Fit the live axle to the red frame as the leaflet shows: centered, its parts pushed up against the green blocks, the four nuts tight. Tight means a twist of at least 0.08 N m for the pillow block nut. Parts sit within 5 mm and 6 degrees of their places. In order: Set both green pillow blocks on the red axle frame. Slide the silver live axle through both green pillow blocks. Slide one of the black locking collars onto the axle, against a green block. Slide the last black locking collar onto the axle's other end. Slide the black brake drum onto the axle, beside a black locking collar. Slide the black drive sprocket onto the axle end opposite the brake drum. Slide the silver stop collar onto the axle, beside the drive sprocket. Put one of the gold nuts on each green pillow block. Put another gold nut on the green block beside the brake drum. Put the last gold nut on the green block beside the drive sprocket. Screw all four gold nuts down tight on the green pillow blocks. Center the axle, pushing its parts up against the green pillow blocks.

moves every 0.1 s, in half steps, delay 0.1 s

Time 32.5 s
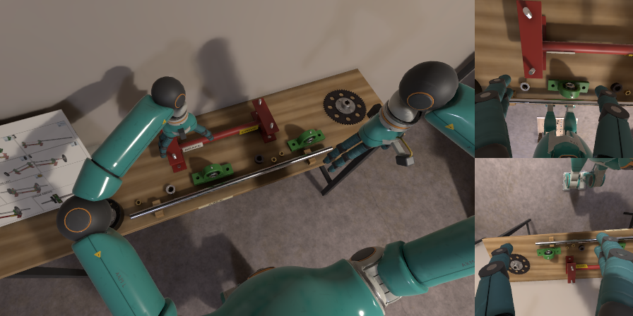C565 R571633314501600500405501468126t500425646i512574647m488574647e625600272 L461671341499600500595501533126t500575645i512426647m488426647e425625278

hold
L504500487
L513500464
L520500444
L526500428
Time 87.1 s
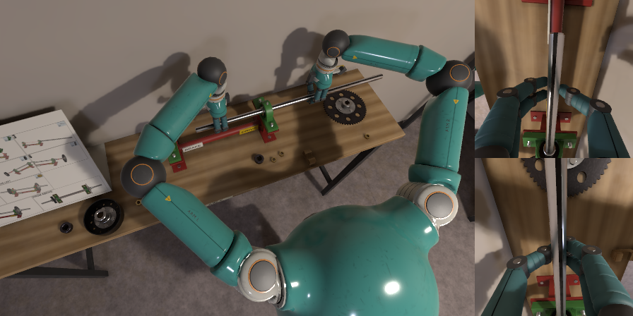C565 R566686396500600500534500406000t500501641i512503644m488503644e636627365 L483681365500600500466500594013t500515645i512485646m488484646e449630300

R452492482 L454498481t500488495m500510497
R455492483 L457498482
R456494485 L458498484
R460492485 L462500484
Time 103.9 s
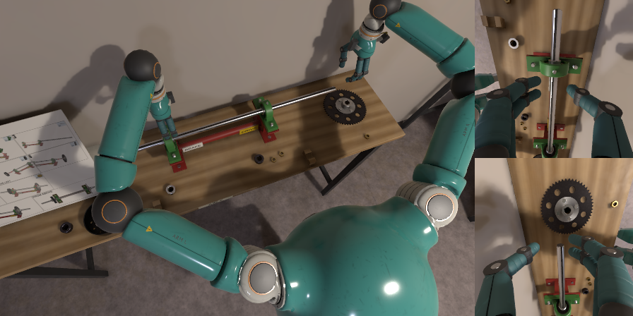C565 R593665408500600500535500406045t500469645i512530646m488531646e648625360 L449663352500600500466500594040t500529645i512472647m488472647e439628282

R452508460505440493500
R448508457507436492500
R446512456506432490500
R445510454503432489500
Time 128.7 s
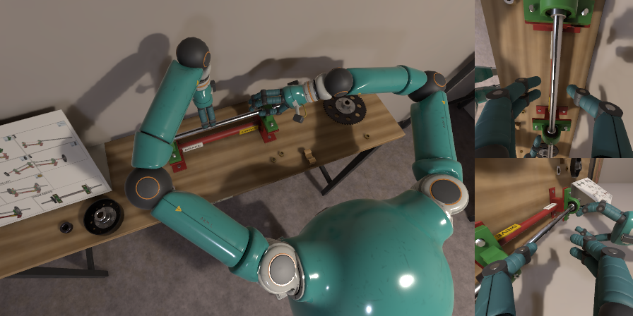C565 R514662365415552499449416482051t500465646i512533647m488533646e637649376 L473663361500600500466500594040t500529645i512472646m488472646e452626293

B500537501
B499538500
B499539500
B499540500
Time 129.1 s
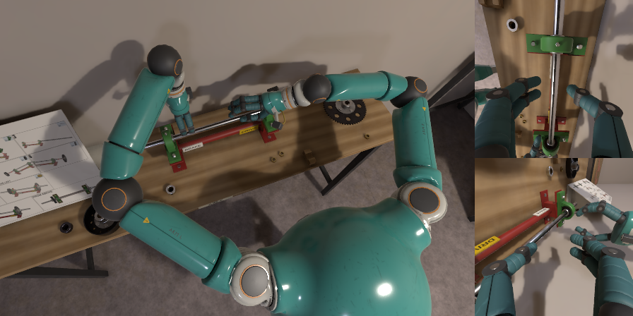C565 R499663359415552499449416482051t500465646i512533647m488533646e622649371 L458663355500600500465500594040t500529645i512472646m488472646e437626287

B499541500
B499541500
B499540501
B499540501
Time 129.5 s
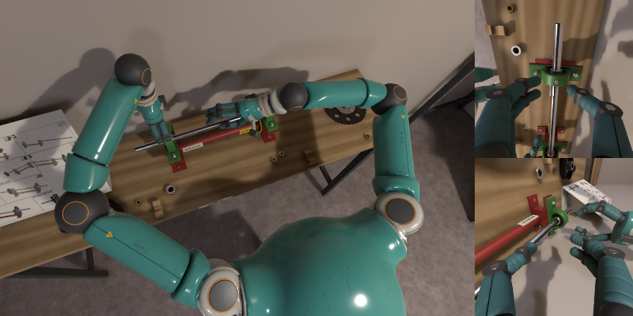C565 R483663353415552499449416482051t500465646i512533647m488533646e606649364 L442663349500600500465500594040t500529645i512472646m488472646e421626281

B500541500
B500541500
B499541500
B499540500
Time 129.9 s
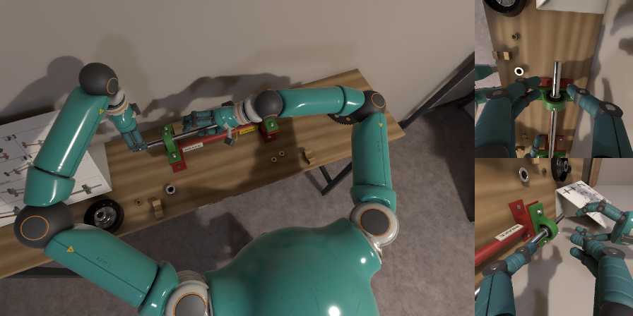C565 R466662347415552499449416482051t500465646i512533647m488533646e589649358 L425663342500600500465500594040t500529645i512472646m488472646e405626274

B499539500
B499539501
B499538501
B500537500
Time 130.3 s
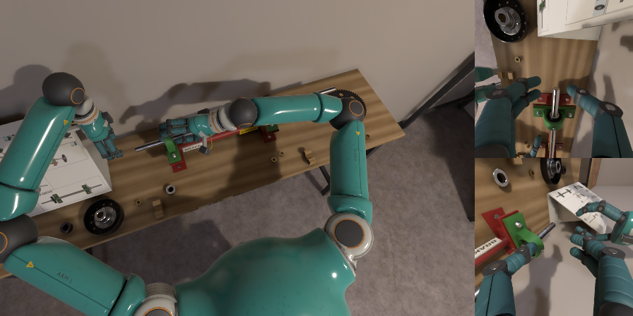C565 R448663340415552499449416482051t500465646i512533647m488533646e569649351 L408663335500600500465500594040t500529645i512472646m488472646e385626266

B500536500
B499535500
B499533500
B499532500
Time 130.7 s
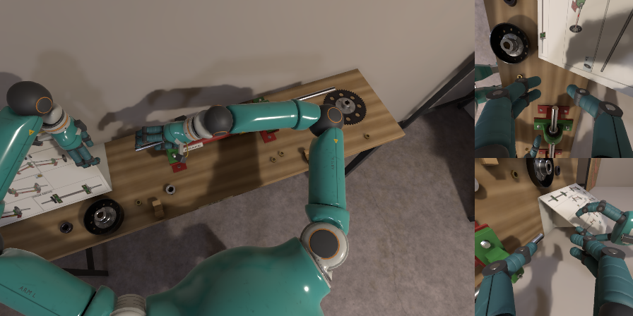C565 R436663335415552499449416482051t500465646i512533647m488533646e559649347 L395663331500600500465500594040t500529645i512472646m488472646e374626262

B499530501
B500529501
B500527500
B500525500
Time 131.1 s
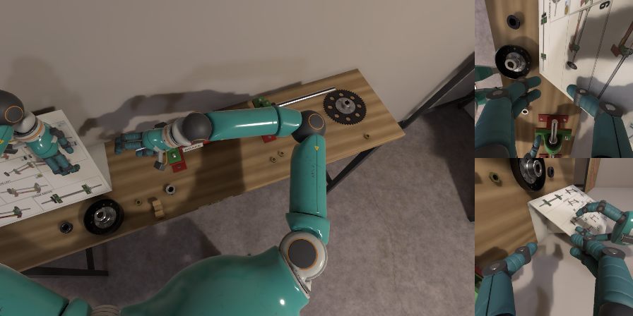C565 R423662330415552499449416482051t500465646i512533647m488533646e546649342 L382663325500600500465500594040t500529645i512472646m488472646e362626257

B499523500
B499522500
L500500500 B499520500
B500517500
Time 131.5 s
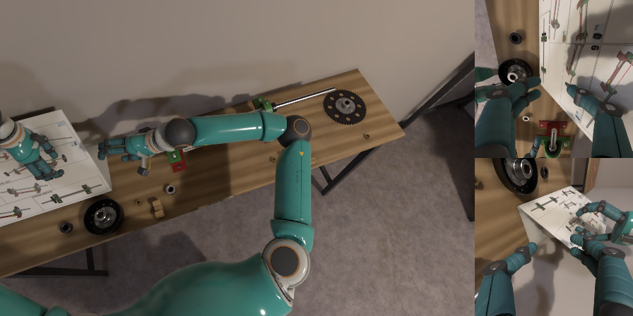C565 R414662326415552499449416482051t500465646i512533647m488533646e537649338 L373663322500600500465500594040t500529645i512472646m488472646e352626253

B500515500
B500513500
B500510500
B500508500
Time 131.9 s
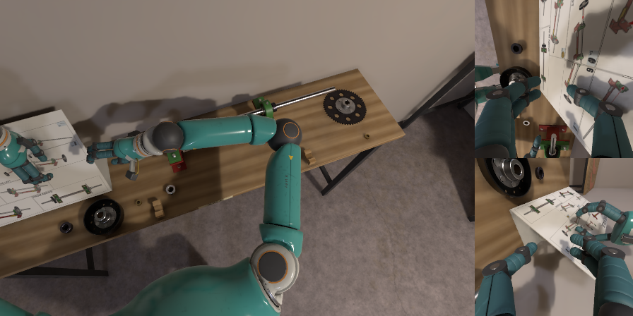C565 R407663324415552499449416482051t500465646i512533647m488533646e530649336 L366663319500600500465500594040t500529645i512472646m488472646e346626251

B500506500
B500504500
hold
hold
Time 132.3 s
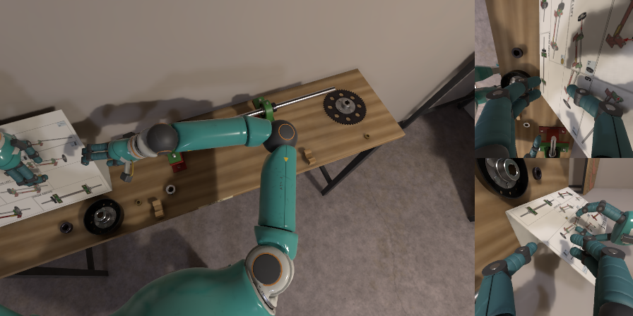C565 R405663323415552499449416482051t500465646i512533647m488533646e528649335 L364663318500600500465500594040t500529645i512472646m488472646e343626250

hold
hold
hold
L501512484496508493500t500503500i500497500m500497500
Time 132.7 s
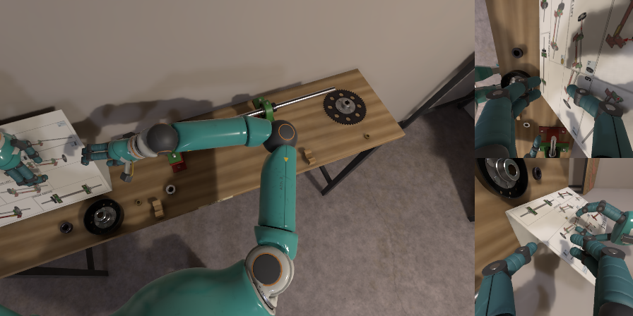C565 R405662323415552499449416482051t500465646i512533647m488533646e528649335 L364663318500600500465500594040t500529645i512472646m488472646e343626250

L504522469493518486500
L504530460493524481500
L506532456493526481500
L505532454492526480500
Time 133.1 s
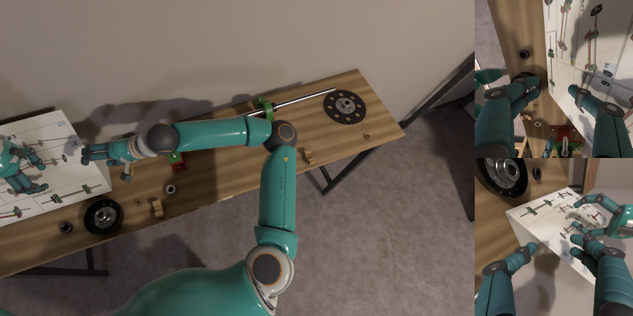C565 R405662323415552499449416482051t500465646i512533647m488533646e528649335 L365668311510599495478507597045t500532645i512470646m488469646e339630245

L506532456493524479500
L506532456495524478500
L506532456495524478500
L505532454495524478500
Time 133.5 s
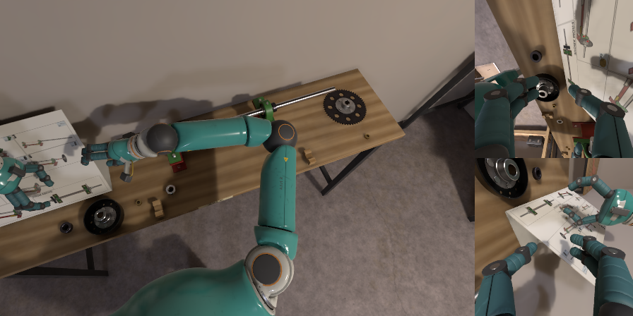C565 R405662323415552499449416482051t500465646i512533647m488533646e528649335 L366674303522597488496513599045t500532645i512469646m488469646e336634239

L505534454494524476500
L506534456496524475500
L506532459499524476500
L506528463501520479500
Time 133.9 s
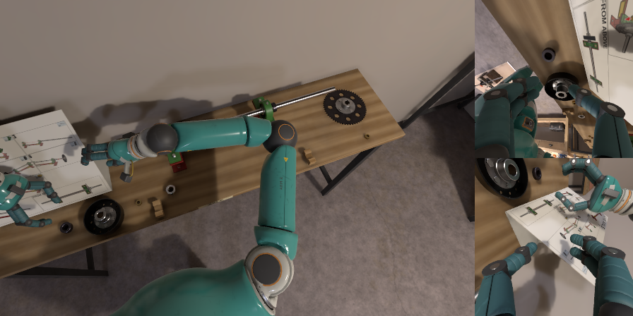C565 R405662323415552499449416482051t500465646i512533647m488533646e528649335 L368681293535591480516515598045t500532645i512469646m488469646e332638232

L503522471501514484500
L501512484500508491500
hold
hold
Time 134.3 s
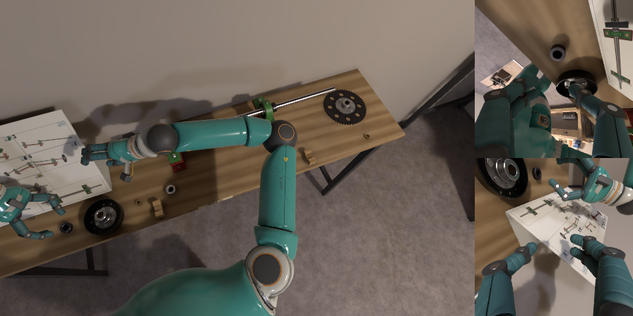C565 R405662323415552499449416482051t500465646i512533647m488533646e528649335 L369686287544587476529512595045t500532645i512469646m488469646e331640228

hold
hold
L496522500
L489544501
L487558500e498508501
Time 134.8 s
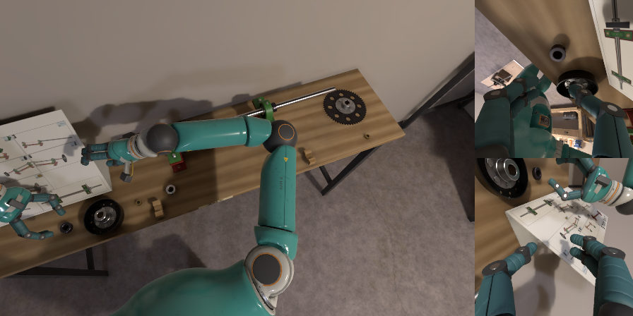C565 R405662323415552499449416482051t500465646i512533647m488533646e528649335 L369687287544587476529512595045t500532645i512469646m488469646e331641228

L489558501
L494550501
L498540501
L500532500
